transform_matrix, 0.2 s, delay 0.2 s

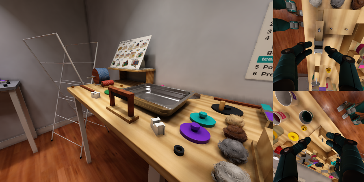R 382 -329 1064, 13 5 -99, -76 64 -7, 41, tips 0 -30 146, 12 28 146, -12 28 146. L 405 -108 1000, -3 -2 -100, 100 1 -3, 33, tips 0 25 145, 12 -25 146, -12 -25 146. Base. Head 46 17. Camera 173 67 1079, 66 69 -30, 72 -70 0
right matrix: -0.634 -0.763 0.125 0.382 -0.764 0.643 0.048 -0.329 -0.117 -0.065 -0.991 1.064; gripper: 0.041; thumb: 0.000 -0.030 0.146; index: 0.012 0.028 0.146; middle: -0.012 0.028 0.146
left matrix: -0.015 1.000 -0.026 0.405 1.000 0.014 -0.016 -0.108 -0.015 -0.026 -1.000 1.000; gripper: 0.033; thumb: 0.000 0.025 0.145; index: 0.012 -0.025 0.146; middle: -0.012 -0.025 0.146
base: 0.000 0.000 0.000
head: 0.801 0.300

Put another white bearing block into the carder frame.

right matrix: -0.634 -0.763 0.124 0.382 -0.764 0.643 0.048 -0.328 -0.116 -0.065 -0.991 1.063; index: 0.012 0.029 0.147; middle: -0.012 0.029 0.147
left matrix: -0.037 0.999 -0.029 0.403 0.999 0.037 -0.012 -0.041 -0.010 -0.029 -1.000 1.034; gripper: 0.042; thumb: 0.000 0.030 0.145; index: 0.012 -0.029 0.146; middle: -0.012 -0.029 0.146
